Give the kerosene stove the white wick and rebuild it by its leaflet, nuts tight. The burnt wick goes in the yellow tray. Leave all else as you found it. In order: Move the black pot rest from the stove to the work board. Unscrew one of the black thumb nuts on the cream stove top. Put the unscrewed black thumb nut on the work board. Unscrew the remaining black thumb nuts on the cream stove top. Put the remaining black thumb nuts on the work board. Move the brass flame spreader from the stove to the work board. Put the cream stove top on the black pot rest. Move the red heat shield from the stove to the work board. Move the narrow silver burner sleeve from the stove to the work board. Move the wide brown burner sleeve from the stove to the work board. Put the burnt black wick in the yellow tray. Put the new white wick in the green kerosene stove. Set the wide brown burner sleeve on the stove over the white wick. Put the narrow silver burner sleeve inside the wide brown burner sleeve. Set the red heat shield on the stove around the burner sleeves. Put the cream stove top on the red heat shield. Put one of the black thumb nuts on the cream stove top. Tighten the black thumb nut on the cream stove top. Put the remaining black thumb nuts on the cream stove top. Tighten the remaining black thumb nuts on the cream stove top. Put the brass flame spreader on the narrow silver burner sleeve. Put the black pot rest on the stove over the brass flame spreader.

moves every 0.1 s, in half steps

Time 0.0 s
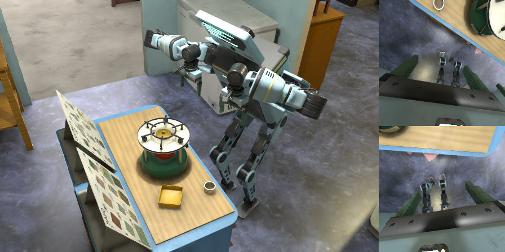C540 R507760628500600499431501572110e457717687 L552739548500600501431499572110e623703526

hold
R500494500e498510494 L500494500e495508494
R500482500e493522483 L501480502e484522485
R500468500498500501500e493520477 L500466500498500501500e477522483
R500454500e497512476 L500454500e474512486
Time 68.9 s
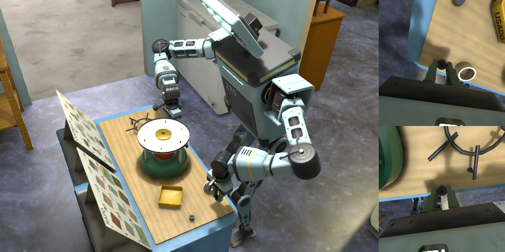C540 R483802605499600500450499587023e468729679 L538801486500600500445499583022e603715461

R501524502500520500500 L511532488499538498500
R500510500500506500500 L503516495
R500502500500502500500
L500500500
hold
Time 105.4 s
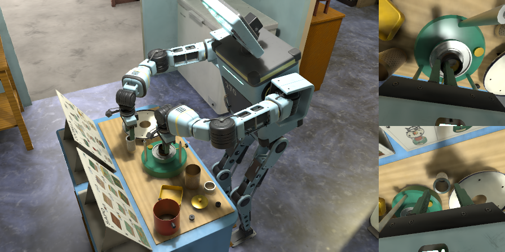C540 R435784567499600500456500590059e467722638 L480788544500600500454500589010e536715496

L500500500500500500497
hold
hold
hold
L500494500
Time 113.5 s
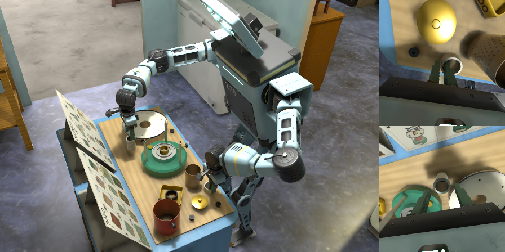C540 R435784567499600500456500590059e466722638 L533805502500600500455500589011e592721462

hold
L500500500500500500497
hold
hold
L500494500
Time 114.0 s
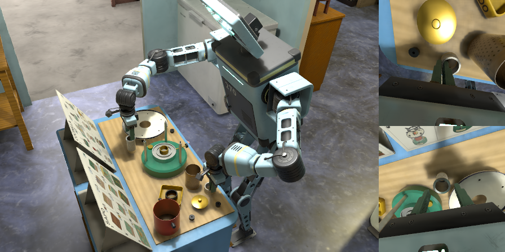C540 R435784567499600500456500590059e466722638 L533805502500600500455500589005e591721462

L500484500
L498468501500500500508
L498452501
L497430503e504464499
L491414505
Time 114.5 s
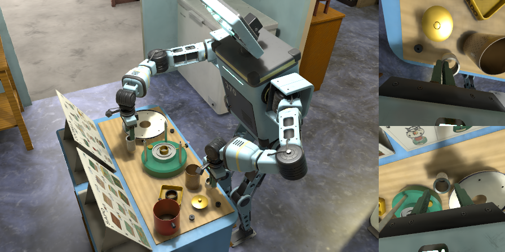C540 R435784567499600500456500590059e466722638 L533797502500600500455500589005e593716461

L484404512
L476402518502498499500
L463410530
L449422542
L437430550e420458525
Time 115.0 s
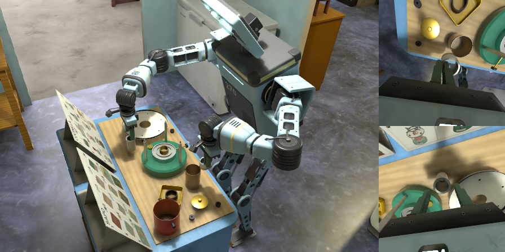C540 R435784567499600500456500590059e466722638 L526771508500600501454500589005e585706463

L431434555
L428440558
L427446559
L424462562
L421478564
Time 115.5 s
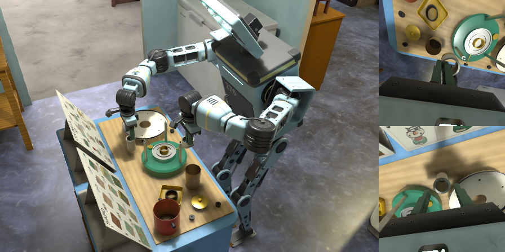C540 R435783567499600500456500590059e466722638 L506755523501600500454500589005e561697474

L419498566e419488563
L424516562e425500563
L434542552
L449572542
L461586531
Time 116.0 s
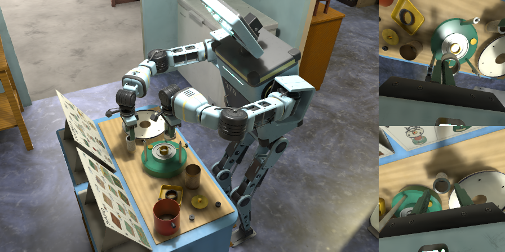C540 R435784568499600500456500590059e466722638 L485761540501600500454500589005e542700490

L470590524
L479576516
L487554509
L495528504
L501510502500498500500
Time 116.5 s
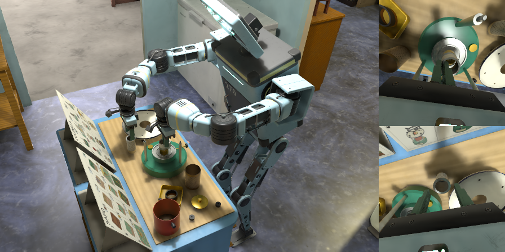C540 R435784567499600500456500590059e466722638 L480779544500600500454500589005e537710495

L502500499
L502500499500500500500
hold
L498498501496500498500
L495498504490500495500
